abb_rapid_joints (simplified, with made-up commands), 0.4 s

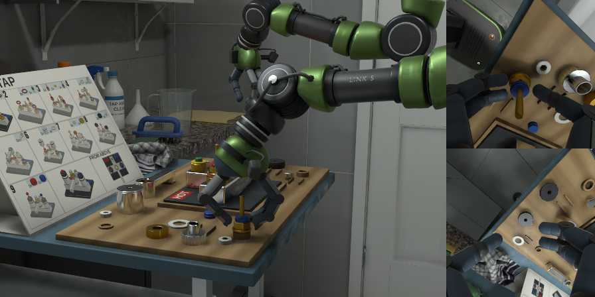R joints 6 6 100 -23 -72 -145, 548 -314 164, 0 0 -100, -75 66 0, 47, tips 0 -33 130, 12 32 130, -12 32 131. L joints -9 -21 103 -30 -54 -130, 377 219 35, 0 0 -100, 87 50 0, 32, tips 0 25 130, 12 -24 130, -12 -24 130. Torso joints 821. Base. Camera 52 1174 379, 34 -92 -21, -94 -35 0
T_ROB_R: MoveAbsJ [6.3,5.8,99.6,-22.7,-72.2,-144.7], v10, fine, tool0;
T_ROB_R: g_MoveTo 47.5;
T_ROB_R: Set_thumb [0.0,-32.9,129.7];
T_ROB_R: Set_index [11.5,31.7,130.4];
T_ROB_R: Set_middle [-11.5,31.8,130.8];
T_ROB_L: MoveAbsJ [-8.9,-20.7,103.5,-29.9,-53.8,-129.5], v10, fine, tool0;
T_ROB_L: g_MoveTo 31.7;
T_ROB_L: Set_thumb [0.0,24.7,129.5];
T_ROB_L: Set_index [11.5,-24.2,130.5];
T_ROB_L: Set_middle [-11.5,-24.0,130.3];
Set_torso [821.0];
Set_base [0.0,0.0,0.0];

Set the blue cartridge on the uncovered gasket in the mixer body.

T_ROB_R: MoveAbsJ [6.3,5.9,99.4,-22.8,-72.2,-144.7], v10, fine, tool0;
T_ROB_R: g_MoveTo 47.6;
T_ROB_R: Set_thumb [0.0,-33.3,130.1];
T_ROB_R: Set_index [11.5,32.0,130.6];
T_ROB_R: Set_middle [-11.5,32.0,131.1];
T_ROB_L: MoveAbsJ [-9.3,-20.2,101.8,-30.7,-52.8,-129.0], v20, fine, tool0;
T_ROB_L: g_MoveTo 5.3;
T_ROB_L: Set_thumb [0.0,17.4,127.7];
T_ROB_L: Set_index [11.5,-17.8,129.7];
T_ROB_L: Set_middle [-11.5,-17.9,129.6];
Set_base [0.2,0.0,0.0];
